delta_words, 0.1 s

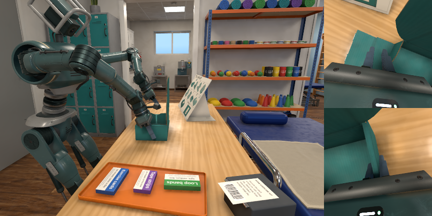R -44 361 861, 41 91 -3, -8 0 -100, 9. L -22 285 1158, 54 84 6, 8 1 -100, 20. Base. Camera 386, 0 25 97, 100 1 0

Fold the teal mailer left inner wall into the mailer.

R down 3 near 1 tipaway 0 close 3 L down 2 away 57 cw 3 tipleft 8 close 8 B500500500
